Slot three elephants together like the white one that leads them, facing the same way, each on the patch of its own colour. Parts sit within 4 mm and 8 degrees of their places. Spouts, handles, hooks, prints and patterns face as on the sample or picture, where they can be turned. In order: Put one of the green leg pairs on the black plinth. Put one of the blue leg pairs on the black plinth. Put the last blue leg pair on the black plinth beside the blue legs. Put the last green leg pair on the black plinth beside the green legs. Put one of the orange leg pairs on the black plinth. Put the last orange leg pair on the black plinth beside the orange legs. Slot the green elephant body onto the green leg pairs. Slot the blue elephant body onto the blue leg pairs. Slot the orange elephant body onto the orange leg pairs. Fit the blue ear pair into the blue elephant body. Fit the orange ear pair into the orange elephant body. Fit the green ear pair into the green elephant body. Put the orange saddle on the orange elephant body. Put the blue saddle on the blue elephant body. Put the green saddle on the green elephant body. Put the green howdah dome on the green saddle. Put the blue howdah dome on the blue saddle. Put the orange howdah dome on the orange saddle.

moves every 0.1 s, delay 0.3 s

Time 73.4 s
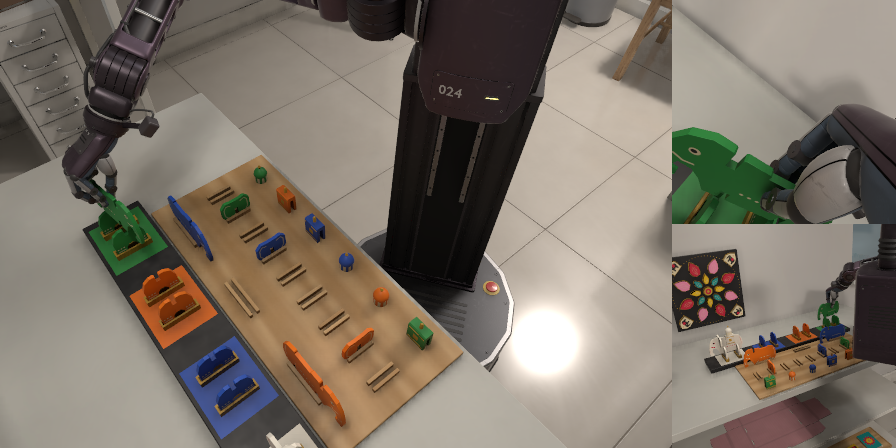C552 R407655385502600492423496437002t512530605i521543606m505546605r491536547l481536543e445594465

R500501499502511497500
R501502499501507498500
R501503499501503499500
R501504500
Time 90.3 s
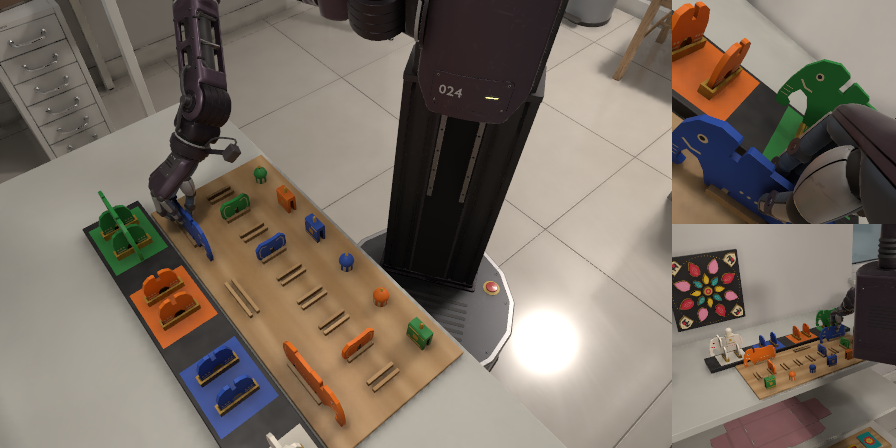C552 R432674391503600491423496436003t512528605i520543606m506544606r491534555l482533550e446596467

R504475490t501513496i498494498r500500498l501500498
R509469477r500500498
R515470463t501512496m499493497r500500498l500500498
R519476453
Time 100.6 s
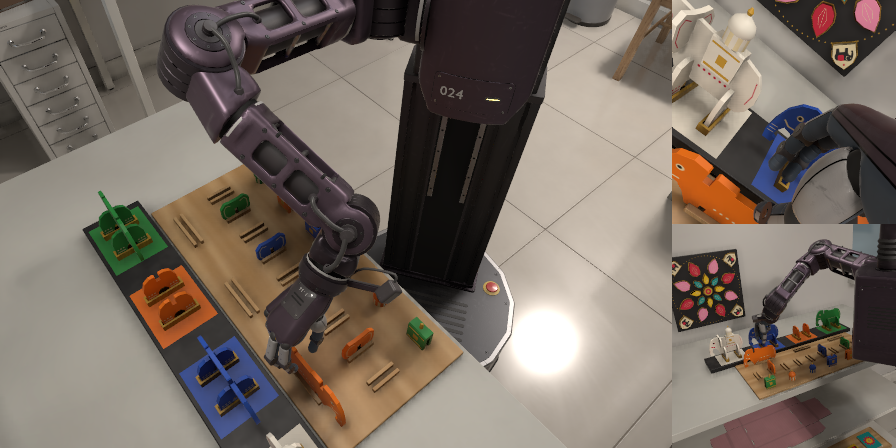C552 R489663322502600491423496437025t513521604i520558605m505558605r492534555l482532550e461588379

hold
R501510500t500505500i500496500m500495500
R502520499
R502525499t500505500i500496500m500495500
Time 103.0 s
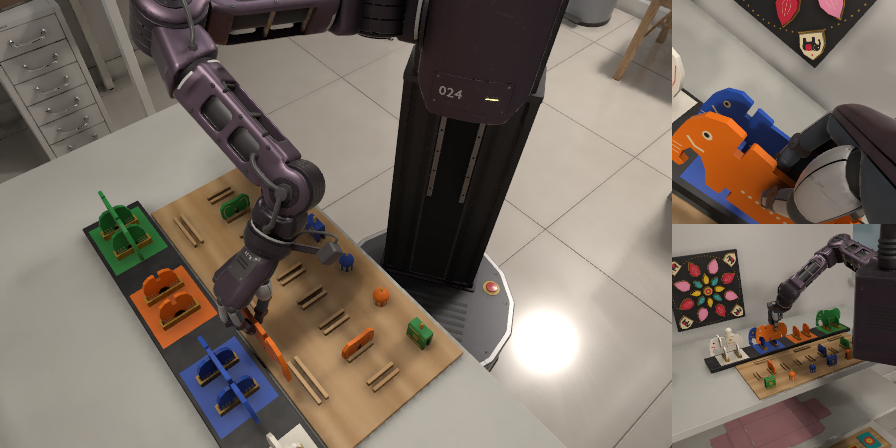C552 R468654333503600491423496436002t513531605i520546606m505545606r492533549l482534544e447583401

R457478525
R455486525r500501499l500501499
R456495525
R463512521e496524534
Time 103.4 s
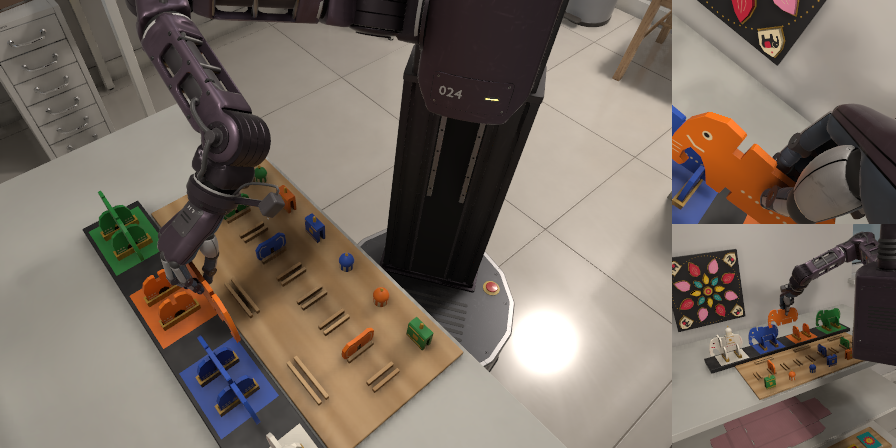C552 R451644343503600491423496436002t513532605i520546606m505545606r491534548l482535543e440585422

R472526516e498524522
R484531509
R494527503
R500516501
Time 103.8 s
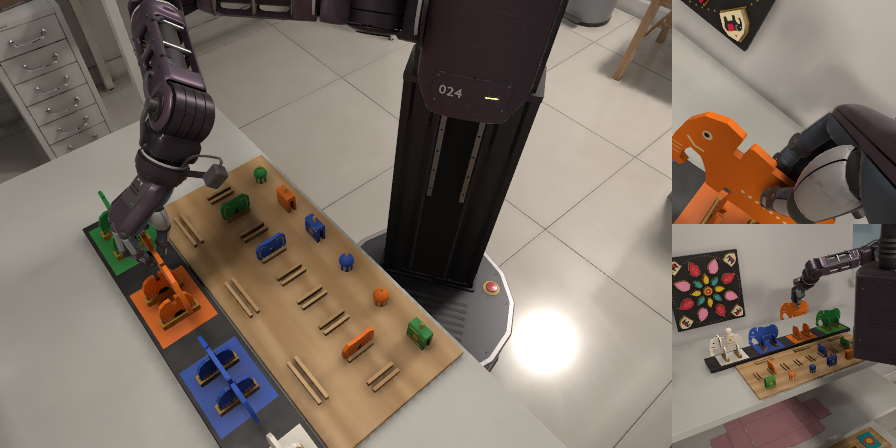C552 R436647351503600491423496436002t513532605i520546606m505545606r492535547l482535543e438594436

hold
R501500500500500500500
hold
hold
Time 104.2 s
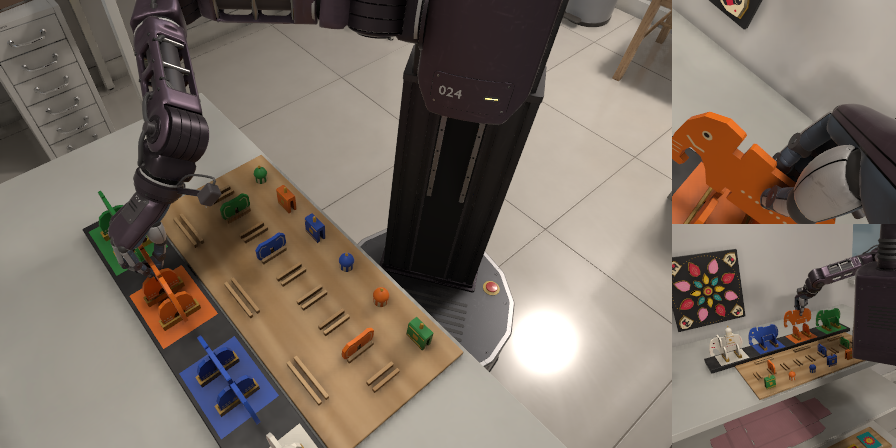C552 R434655352502600491423496436002t513532605i520546606m505545606r492535547l482535543e438596436

R502500499499498501500
R503502500498497501500
R502503500498498501500
R501503500
R501504500
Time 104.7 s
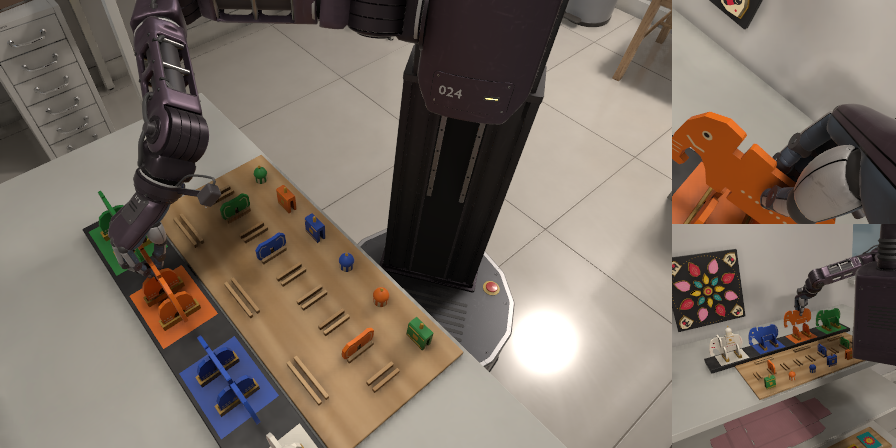C552 R434655352502599490424495435002t513532605i520546606m505545606r492535547l482535543e438596437

R501505500
R501506500
R501507500
R501506500
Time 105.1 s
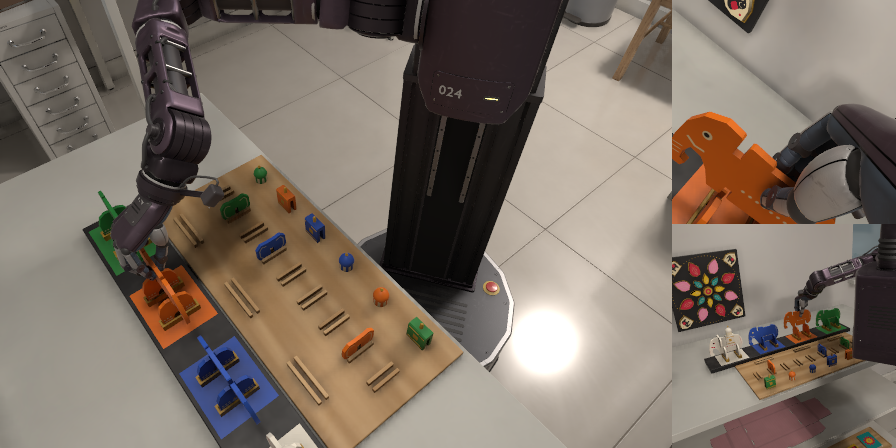C552 R434657352502599489425494434002t513532605i520546606m505545606r492535547l482535543e438597437

R501506500
hold
hold
hold
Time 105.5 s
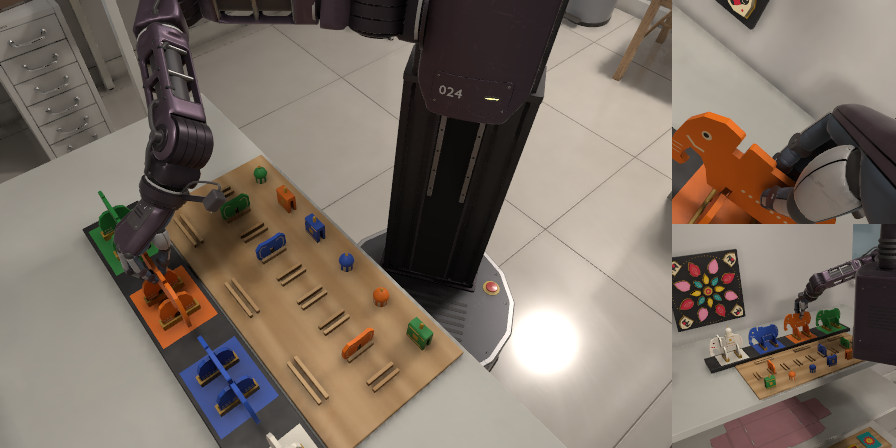C552 R434659352502599489425494434002t513532605i520546606m505545606r492535547l482535543e438597436

R501504501500498500500t501515494i498492497r500501499
R501506501500496500500t502519492i498490496m500491496
R500507502t502520491m500491495
R500507501t501519492i498489495
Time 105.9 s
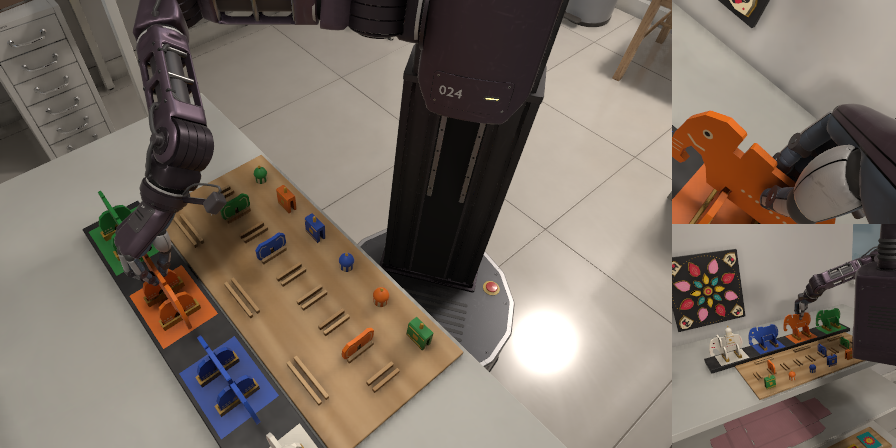C552 R434660352502599489425494434002t513532605i520546606m505545606r492535547l482535543e438597436

hold
hold
R501501500
R501498501
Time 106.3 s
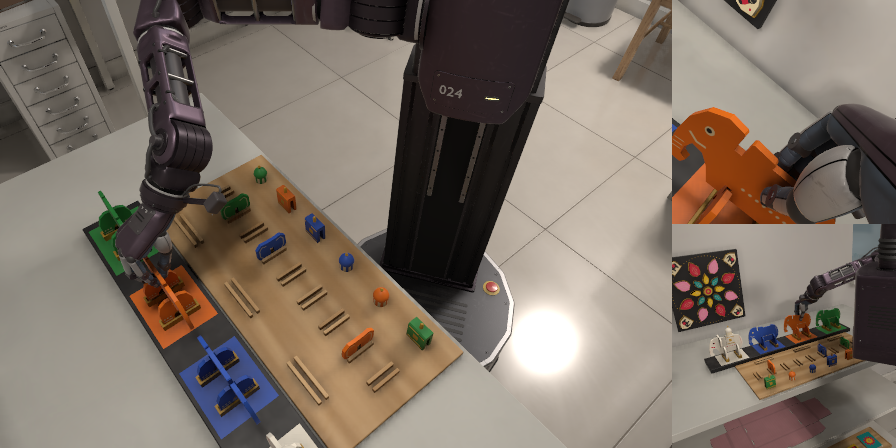C552 R434661352502599488427493432000t513532604i520546606m506545605r492536547l482535542e438598436

R500497501
R499498502
hold
hold
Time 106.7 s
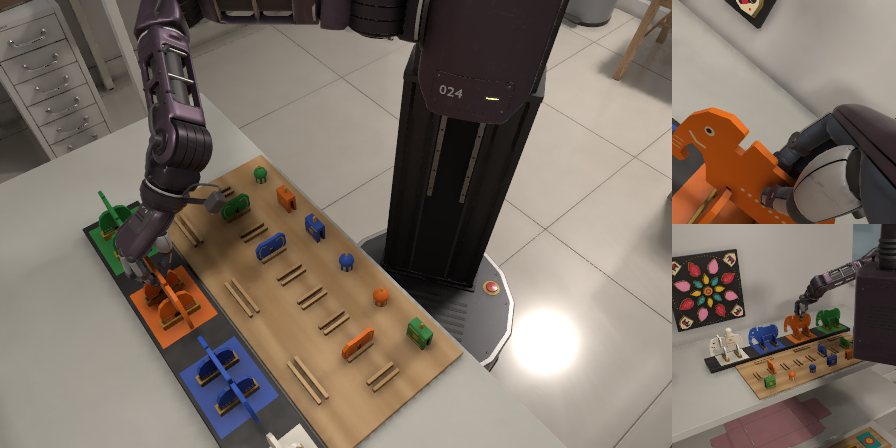C552 R434661352502599489427494432001t513532604i520546605m506545605r492536547l482535542e438598437

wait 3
Rt503529485i496485492m498486492r500500501l500500501
Rt505536478i495480490m498482489
R502502499500501500500t505537477
R502505498500502500500i496480490m497482489r500500499
R502507498500502500500i496479489
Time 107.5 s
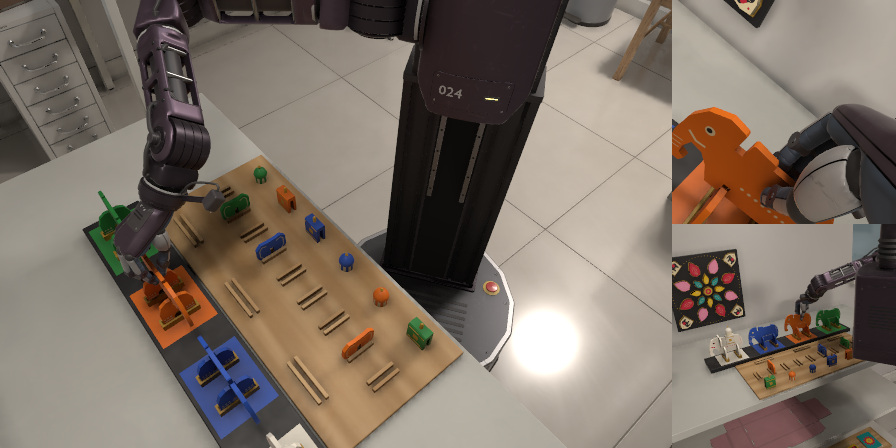C552 R434660352502599489427494432000t513533604i519546605m506545605r492536547l482535543e438598437

R500507500
hold
hold
R500505501
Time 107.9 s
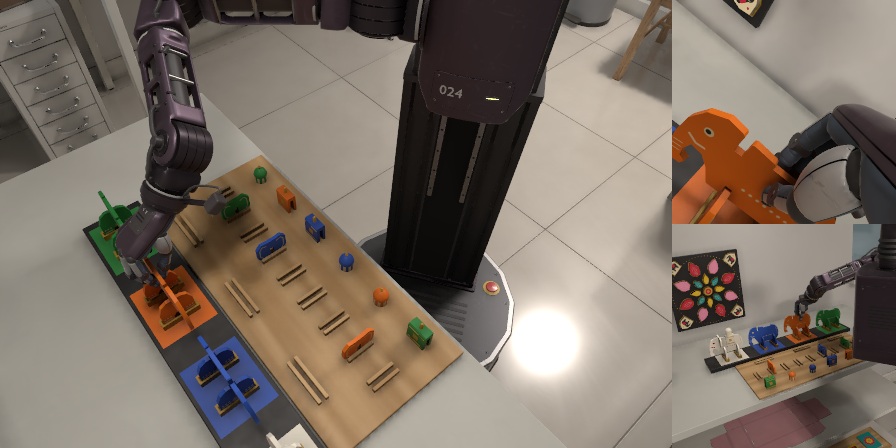C552 R434661351502599488426493433000t513533604i519546605m506545605r492536547l482535543e438598436

R501505500
R500507500
R499508501
hold
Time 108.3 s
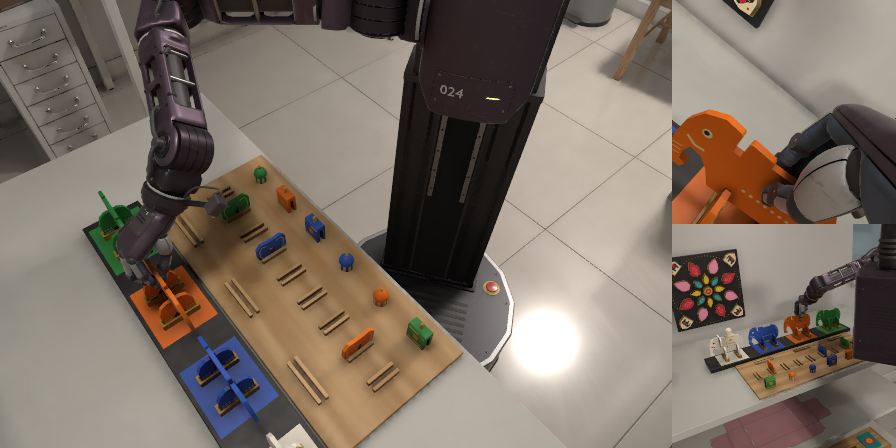C552 R434661351502599488426493433000t513533604i519546605m506545605r492536547l481535543e438598435

R499507502
hold
hold
R499505502501501500500
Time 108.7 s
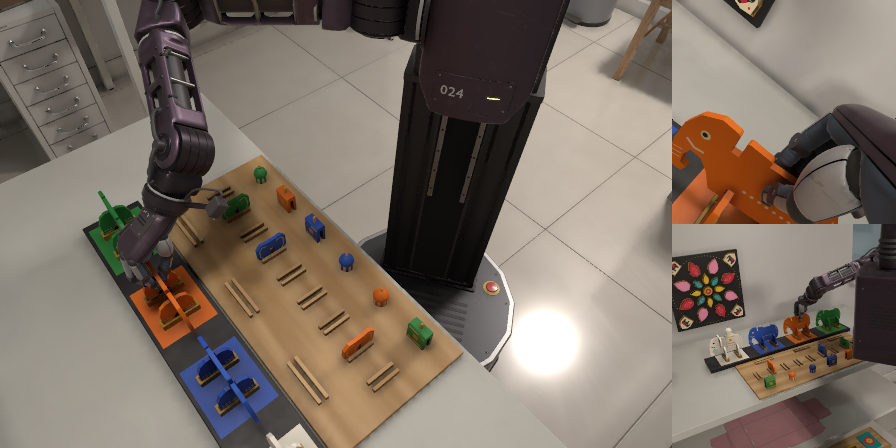C552 R434662351502599488426493433000t514533604i519546605m506545605r492536547l481535543e438598435

R499504503501502500500
R499506503
R499508502
R499509502
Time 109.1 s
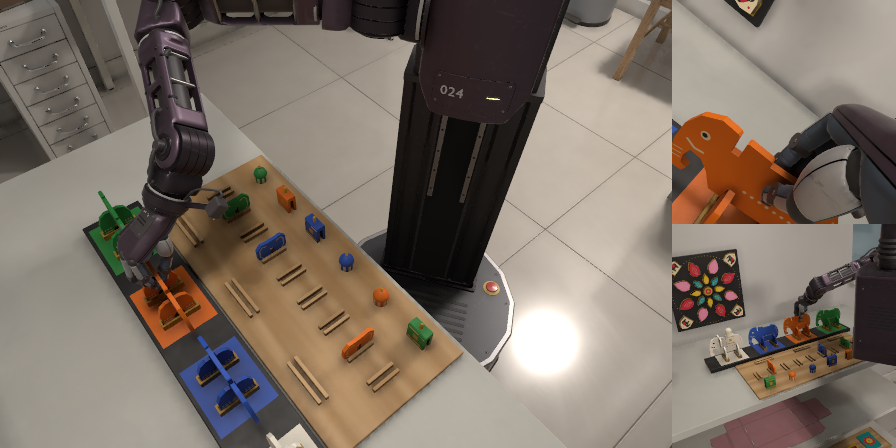C552 R434662351502599488425493434000t514533604i519546605m506545605r492536547l481535543e438598435

Rt504535477m498481488l500500499
hold
hold
R500503501501501499500
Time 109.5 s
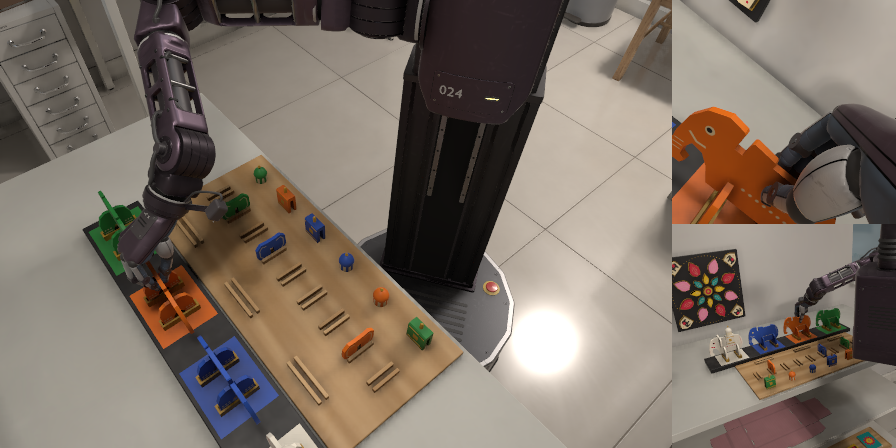C552 R434663352502599488425493434000t513534604i519546606m505545605r492536547l481535543e438598435

R500504501501501498500
R500506501501500499500
R500508502500499501500
hold
Rt503535478
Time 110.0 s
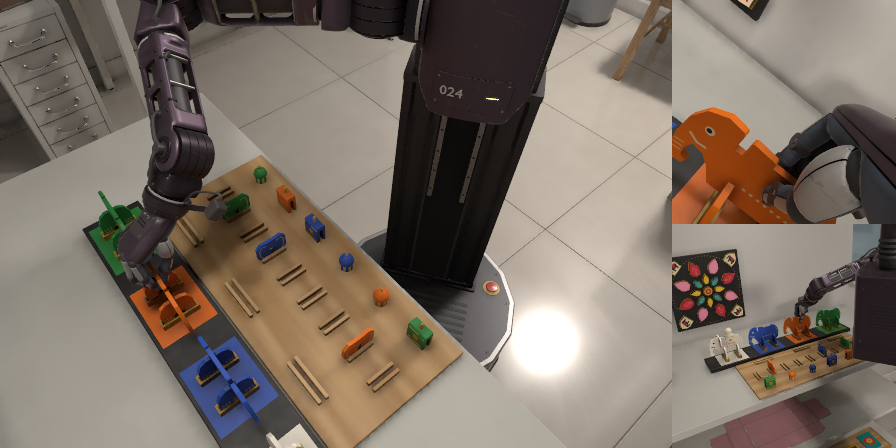C552 R434663351503599488425495434000t513534604i519546606m505545605r492536546l481535542e438598435

R500503502
R501501502
hold
hold
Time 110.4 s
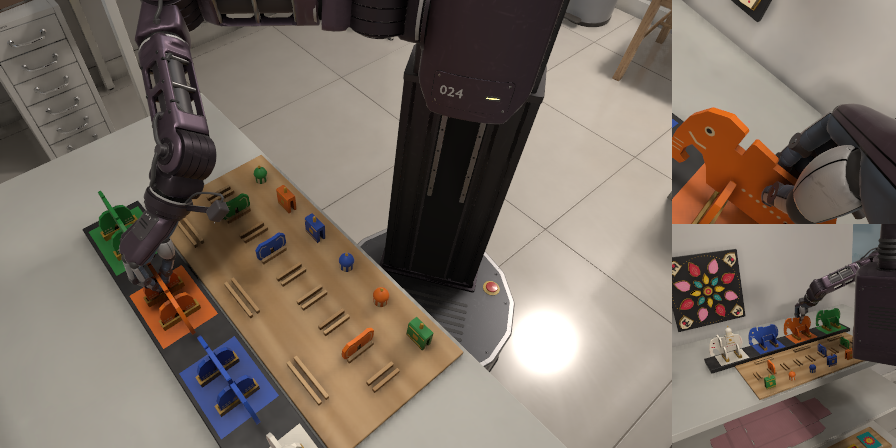C552 R434664352502599488425493434000t513534604i519546606m505545605r492536546l481535542e438598435

R501501503
R502501504
hold
hold
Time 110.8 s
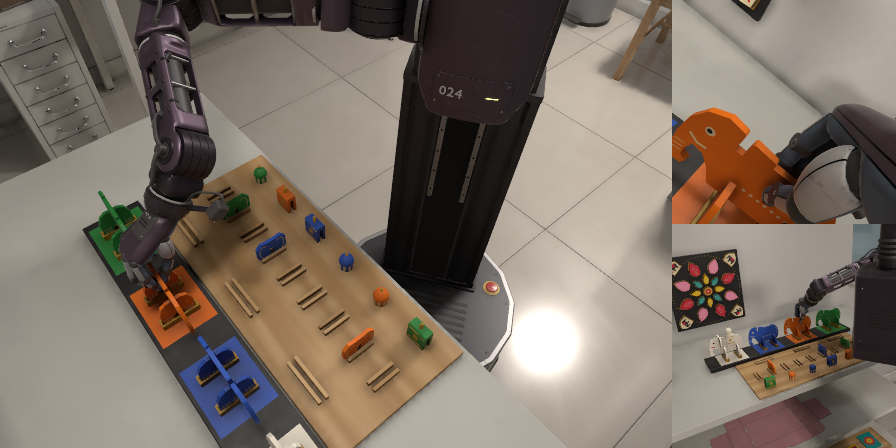C552 R434664352502599488425494434000t513534604i519546606m505545605r492536546l481535542e438598435

hold
R501501500t501519492i498489495m499490495
R501499500t501500500i500499500m500499500
R501499500500500500500t500498500i500502500m500502500
R501497500t500497500i500504500m501504500
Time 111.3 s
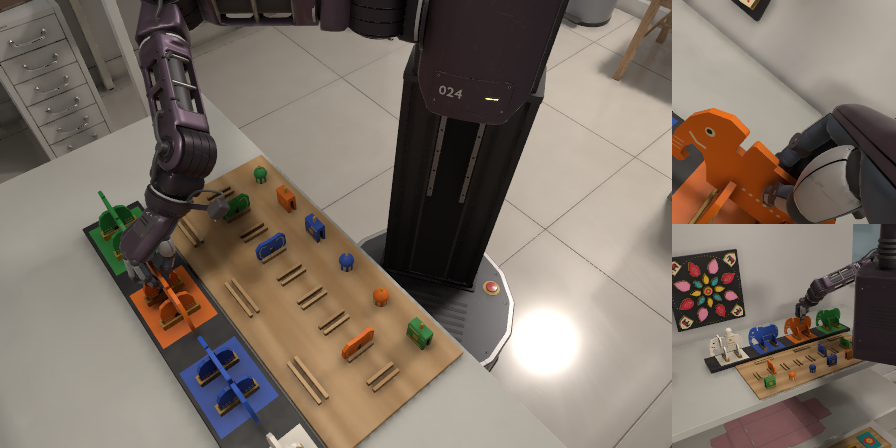C552 R434664352502599488425494434000t513533604i519546606m505545606r492536546l481535542e438598436

R501486500t500491499i500511499m500511499r500500501l500500501
R502473500500499500500t500490499r500499503l501498503
R505467502500494502500t500493500i500506500m500506500r500498506l500499503
R509471506501489503500t500498501l501498504
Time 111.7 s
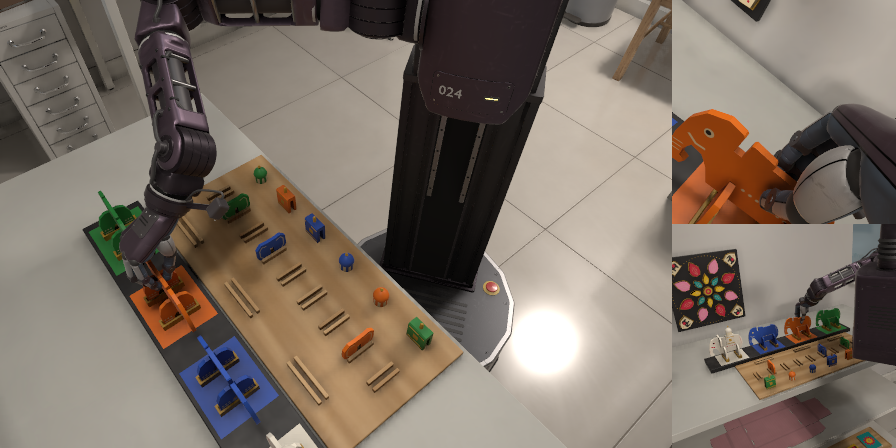C552 R434662352502599488425494434010t513528604i519551605m505551606r492536547l481535543e438598436

R514483510501485504500r500500502l500499502
R518494512501482505500i500499500r500500502
R520503513501481505500l500500501
R520506513501481505500
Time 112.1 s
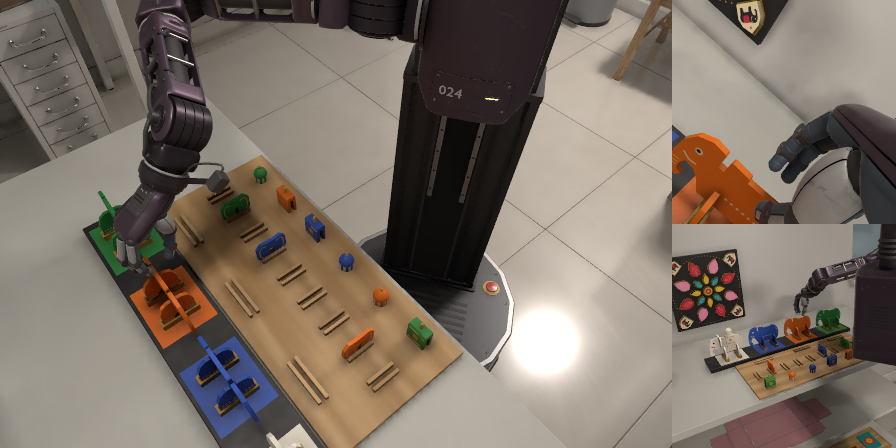C552 R437651354500599489434492425023t513522605i519557605m505557606r492534552l482533547e439598442

R519508512501481505500r500500502l501500501
R519508512501481505500l500500501
R518508512501481505500l500500501
R518508512501481505500l500500501
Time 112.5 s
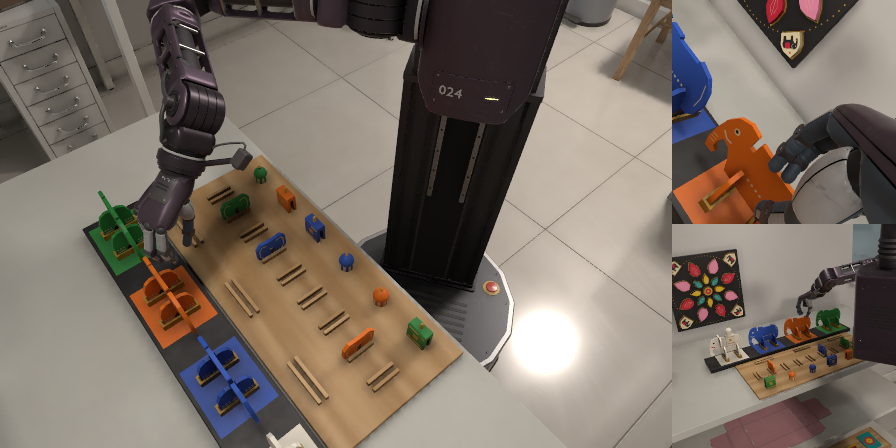C552 R444653359496599489456489411022t513522605i519557605m505557606r492534554l482533548e440601450

R518509512501481505500l500500501
R517509511501481504500
R517509511501481504500
R517508511501481505500l501500501
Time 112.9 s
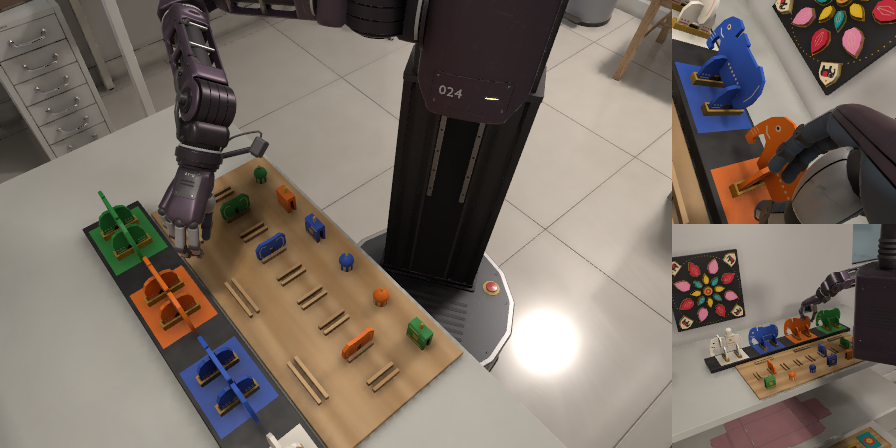C552 R451656364492599489482487403022t513522605i519557605m505557606r492534555l482533549e441602456

R518508511501481505500
R518508512501481505500
R517509512501481505500
R518509512501481505500
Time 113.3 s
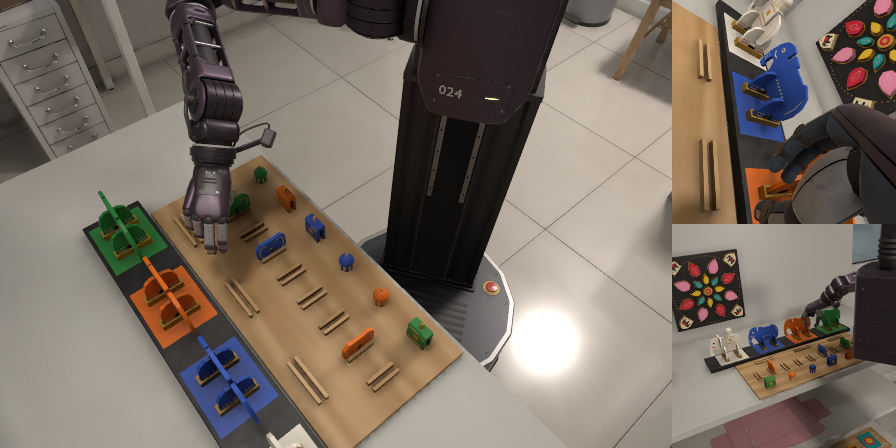C552 R457660369488598487508488401022t513522605i519557605m505557606r492534555l482533550e443603460

R518509511501481505500
R519510511501481505500
R519511512501481505500
R518512512501481504500e502502502
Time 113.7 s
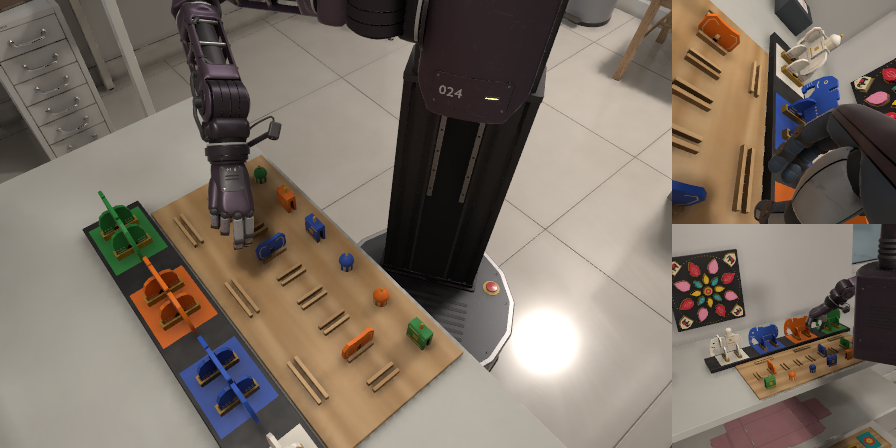C552 R463663374485598485534490406022t513522605i519557605m505557606r492534555l483533550e444603463

R515515510501482504500
R512516507501484504500
R507512504501489503500
hold
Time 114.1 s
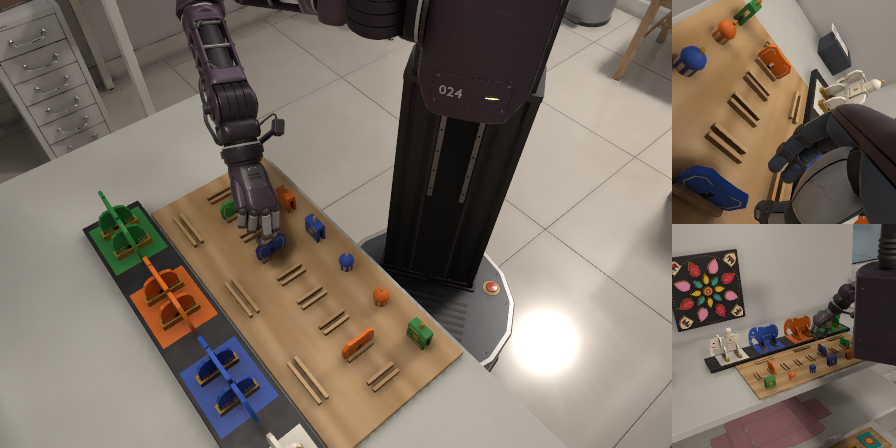C552 R470668378483597481557494418022t513522605i519557605m505557606r492534555l482533550e444603463

hold
hold
hold
hold
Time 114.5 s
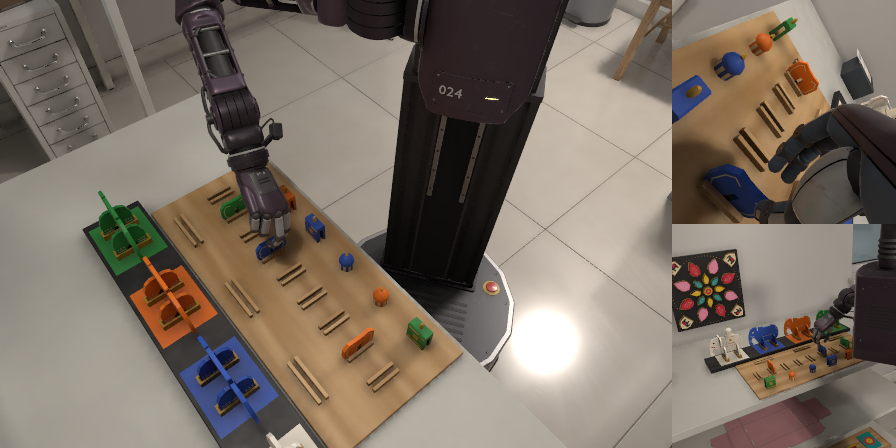C552 R471671379483597480565496424022t513522605i519556605m505557606r492534555l482533550e443602462

R502500498
hold
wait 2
R501508500t500506500i500495500m500494500
R501515501
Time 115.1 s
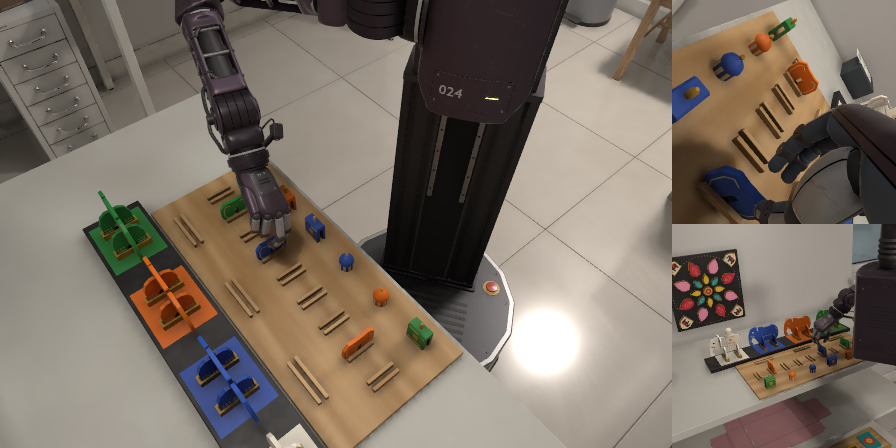C552 R471671379483597481565496424022t513522605i519557605m505557606r492534555l483533550e443602461

R501516501t500506500i500495500m500494500
R501512500t500505500i500495500m500494500
Rt500505500i500495500m500494500
R501503499t500505500i500494500m500494500
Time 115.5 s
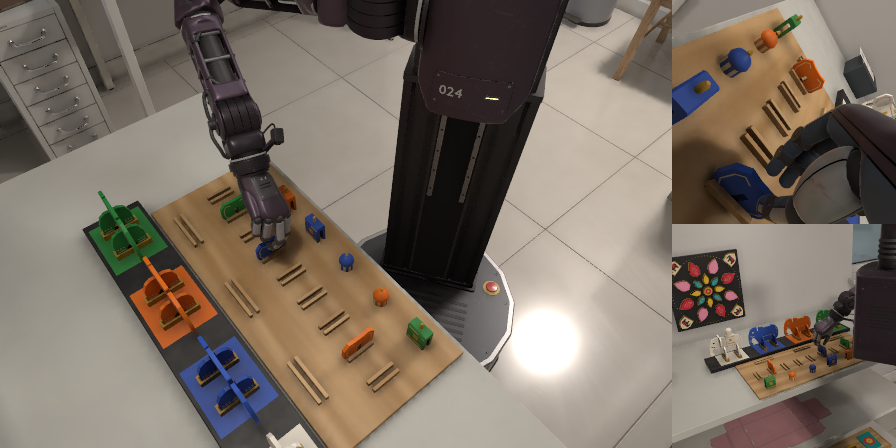C552 R471675379483597481565496424011t513528605i519552605m505551606r492534555l483533550e443603459

R501501500t500502500i500494500m500498500
Rt500503499i500496500m500498499
Rt500508497i500498498m500496497l500500499
Rt501513496i499496498m500494497r500500498l500500498
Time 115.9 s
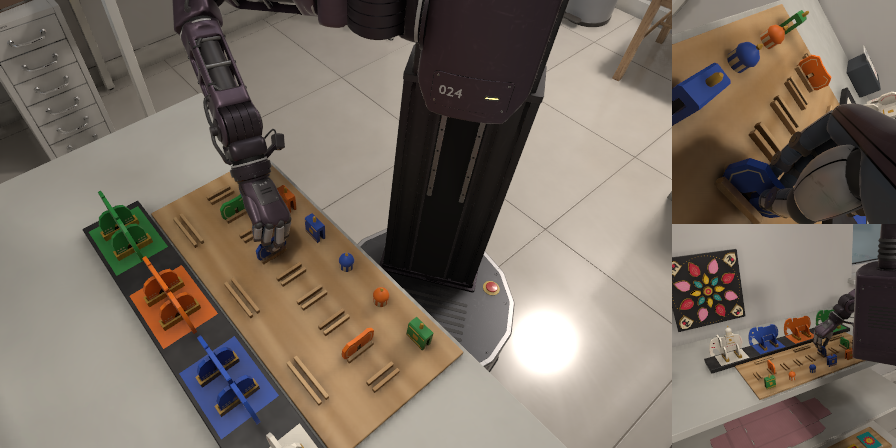C552 R472677379483597480565496424004t513530605i520546606m505546607r492534555l482533550e442603458

Rt501515495i499495497m500493497
R501498499r500500497l500500498
R501491498i498494497l501500498
R501482494r500500498
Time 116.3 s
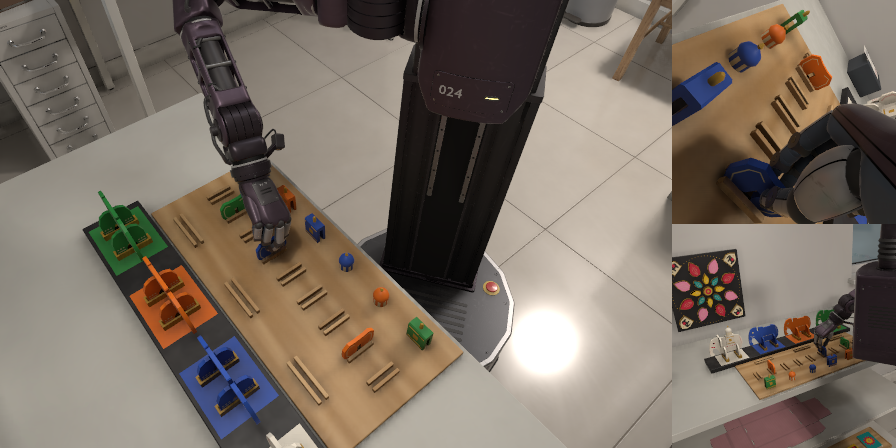C552 R471677380483597481565496424002t513532605i520546606m506546606r492534554l482533549e442603458

R500475482t502513495m499493496r500500498l500500498
R499473469501500500500
R498474458r500500498l500500498
R498475452
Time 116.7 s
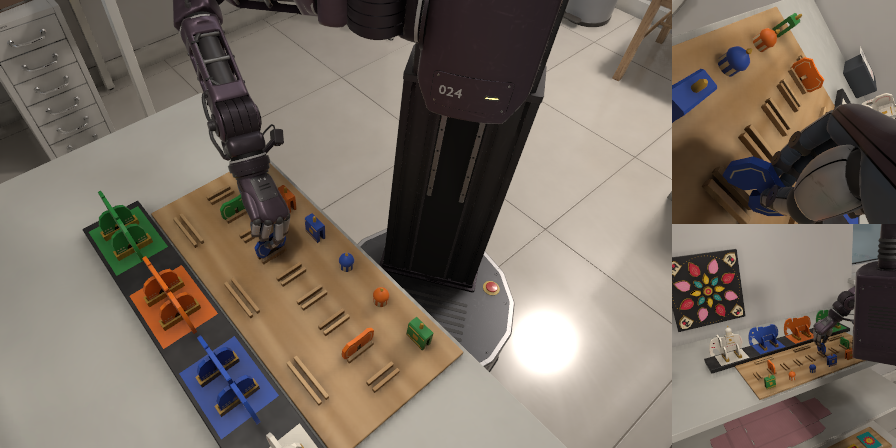C552 R471671377483597480565496424002t513532605i520546605m506546606r492534551l483533546e442602458

R497475450500500499500m499494497r500501498l500501498
R497476450
R497476451
R497476451500500500500t501513495r499501499l500501499
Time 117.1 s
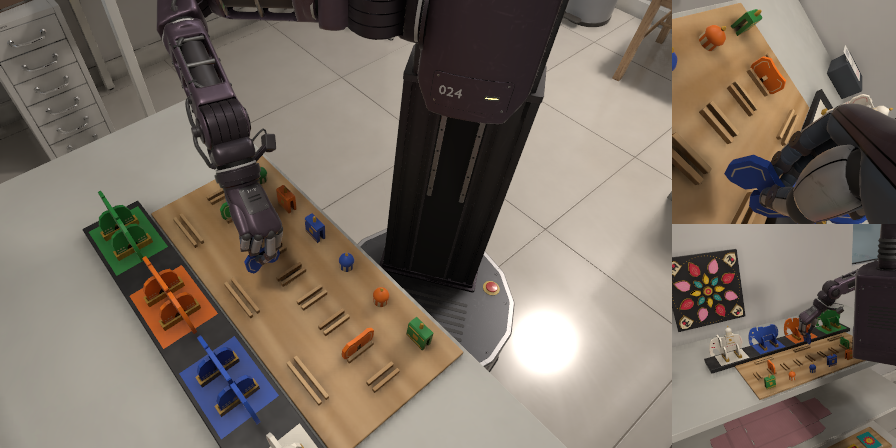C552 R470661359483597482565497424002t514532605i520547605m506545605r492534549l482533544e439601443

R497476451
R498476451500501499500
R498477451
R497478451500500500500
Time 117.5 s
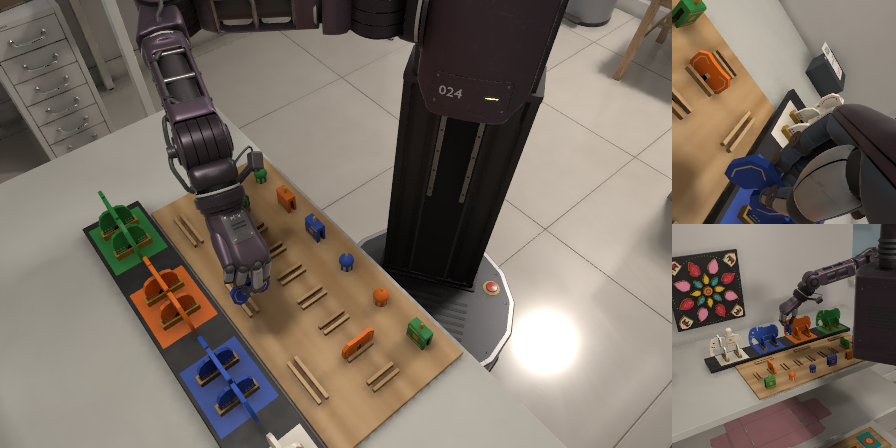C552 R469652340484597482565496424002t514532605i520547605m505545605r492535548l482535543e439597425

R497484452500500500500e513493455
R498492456500500500500e514495460
R499504468
R499512481
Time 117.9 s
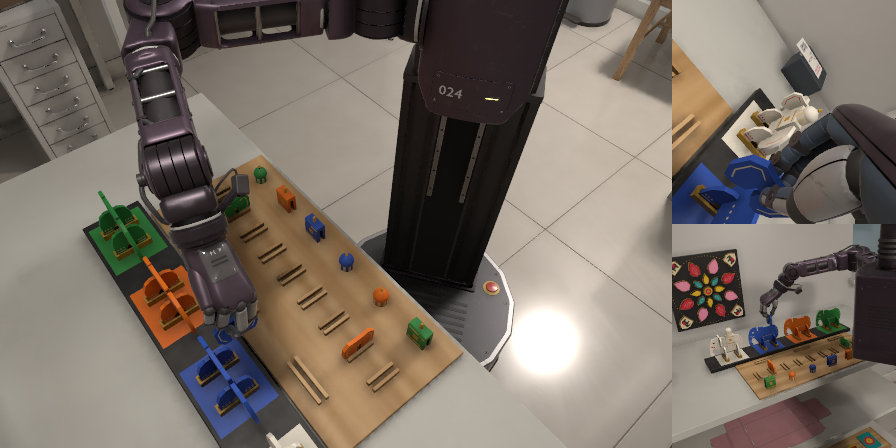C552 R468644321485598483564496424002t514532604i520547605m505545605r491535548l482535543e443595408

R499511493
hold
hold
hold
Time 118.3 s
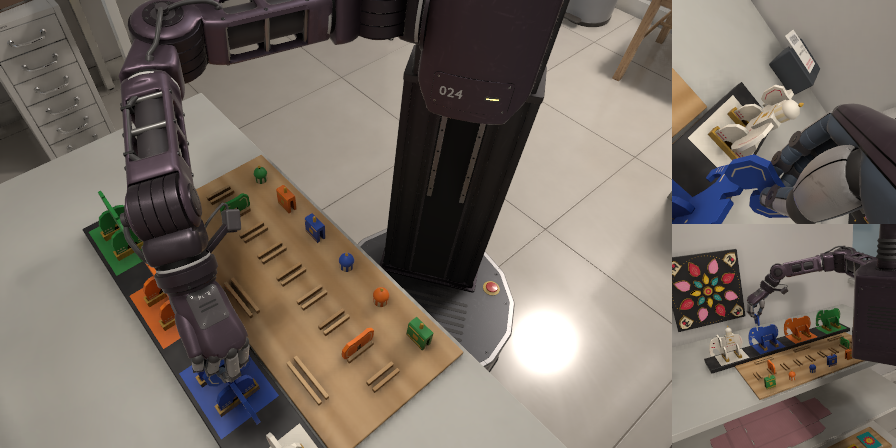C552 R467647311486598483564496423002t514532604i520547605m505545605r491535548l482535543e446596399

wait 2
R501499502
hold
Rt500513496r500501499
hold
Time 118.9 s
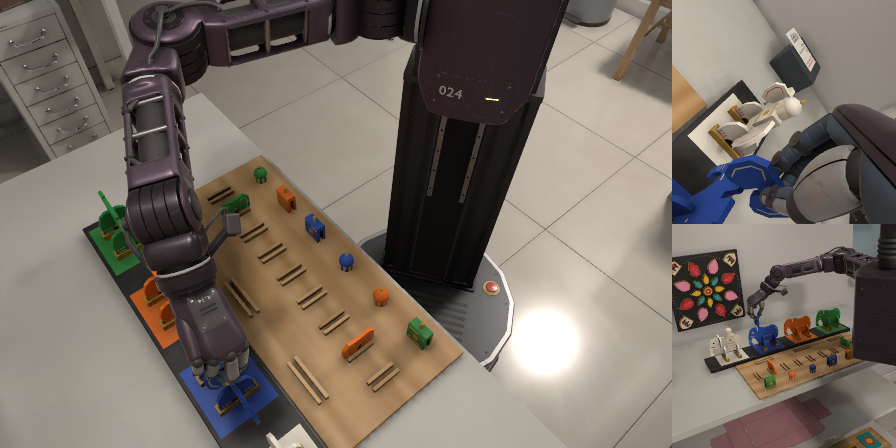C552 R467647311485597483564496423002t514532604i520547605m505545605r491535548l482535543e446596400

hold
R501503499501495502500
R501507497502491503500
R501509497502492502500
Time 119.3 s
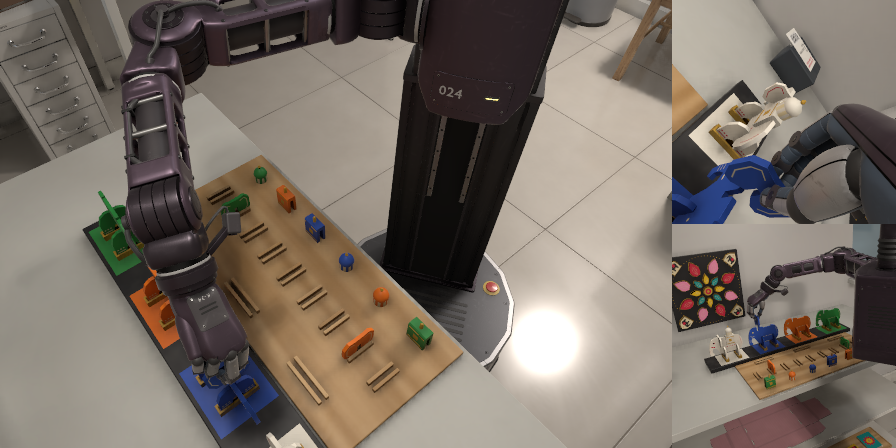C552 R467647311485597483564496423002t513532605i520547605m505545605r491536547l482535543e446596400

R502509499
R501510501
R501511502
R501510502
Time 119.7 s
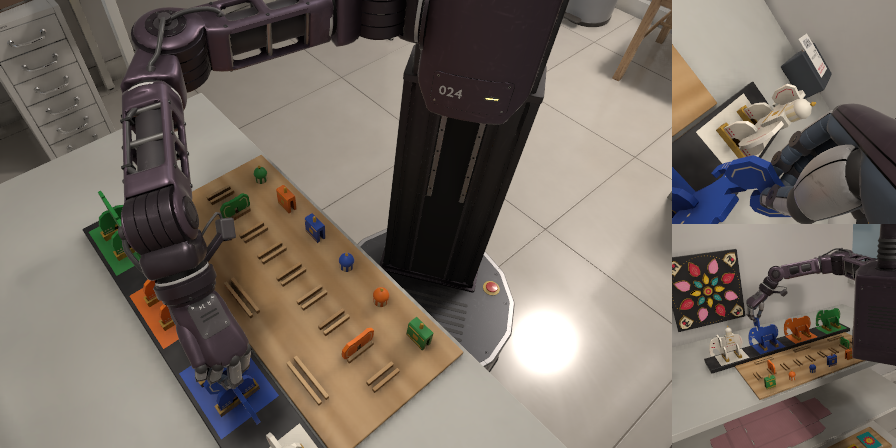C552 R467650310484597484571499429002t513532605i520547605m505546605r491536547l482535543e447598397

R501510501
R501509501
R501507501
hold
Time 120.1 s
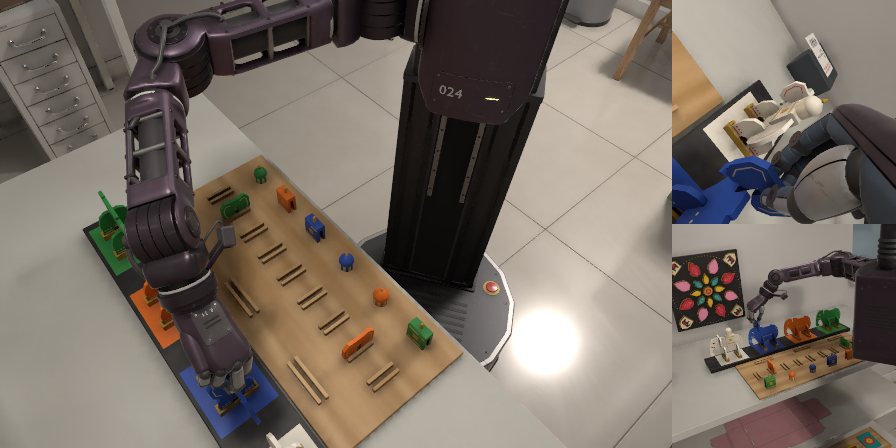C552 R467653311485597483571499429002t513532605i519546605m505545605r491536547l482535543e447600397

hold
hold
R501500501t501510496i500496498m500496498
R501499501t500503499i500498500m500499500
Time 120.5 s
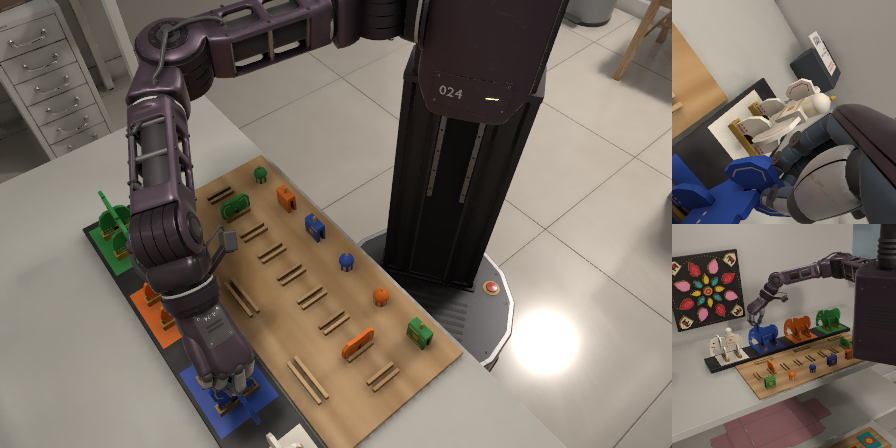C552 R467655311485597483571499429002t513532605i519546605m505545605r491536547l482535543e447600397

Rt500499500i500501500m500501500
R502498500t500497500i500503500m500503500
R502492500t500495500i500505500m500505500
R500485501t500490500i500510500m500510500r500499503l500499503
R493485504t500492500i500507500
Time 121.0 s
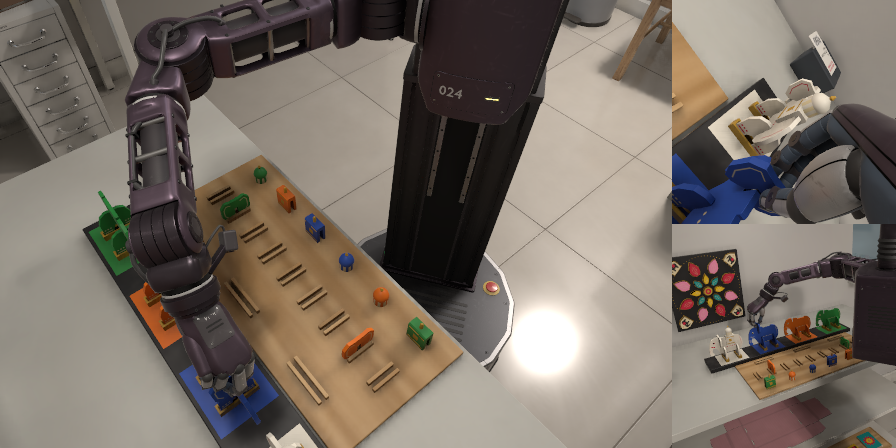C552 R467655311485597484571499429005t513530605i520548605m506547606r491536547l482535543e447600397

R487490507t500496500r500498506l500499505
R488498507m500501500r500499504
R494503504r500500503
R499507502r500500502l500500501
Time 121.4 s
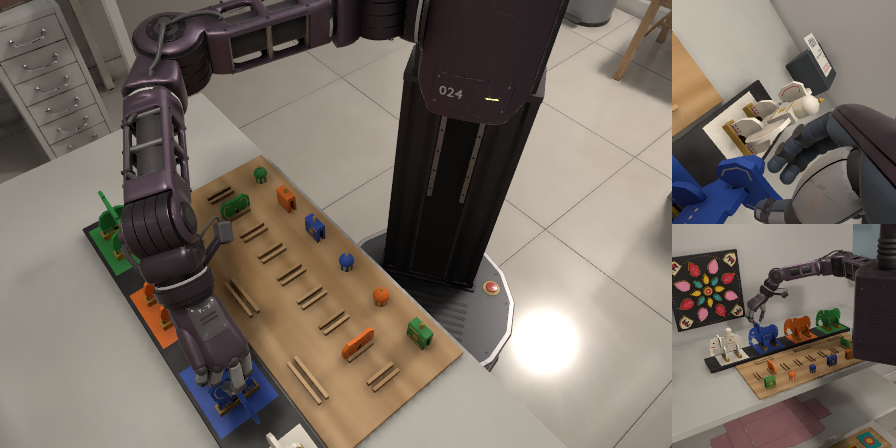C552 R464651312484597484571499429023t513522605i520556605m506557606r492534551l482534546e446599399

R501510501l500500501
R501513501r500500502
R501513500l501500501e501502497
R501513501r500500501
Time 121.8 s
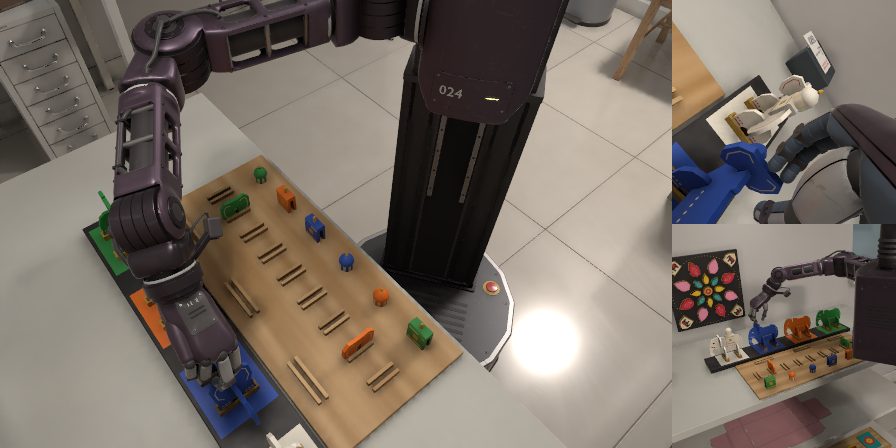C552 R463652313485597483571499429022t513522605i520556605m506557606r492534554l481533549e446600400

R501509502i501504501
R502507502i501505502m500503501l500499501
Rm500504501
Ri500505501m500505501
